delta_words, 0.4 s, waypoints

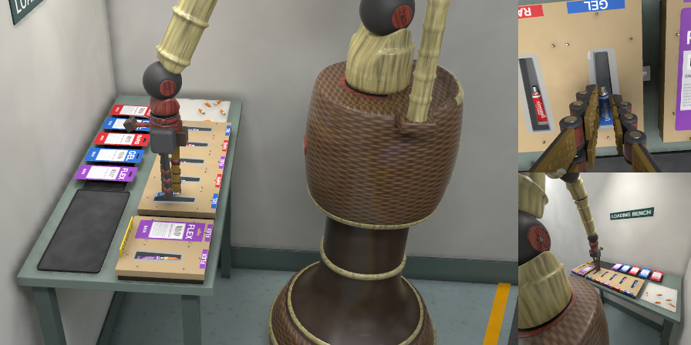R -187 812 1170, 0 100 1, -9 1 -100, 14. Camera 871, 2 54 84, 100 -3 0

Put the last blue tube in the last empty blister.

R left 1 down 8 close 2
